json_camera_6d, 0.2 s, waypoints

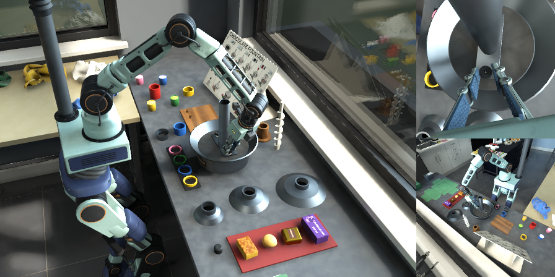R 85 36 1747, -27 52 81, 77 -39 51, 29. Base. Camera 1971, 0 -79 -62
{"arm": {"position": [0.085, 0.036, 1.747], "rotation": [-0.578, -0.762, 0.292, 0.770, -0.389, 0.507], "gripper": 0.029}, "base": [0.000, 0.000, 0.000]}

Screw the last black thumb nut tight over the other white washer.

{"arm": {"position": [0.085, 0.036, 1.747], "rotation": [-0.577, -0.762, 0.292, 0.770, -0.389, 0.507], "gripper": 0.000}, "base": [0.000, 0.000, 0.001]}
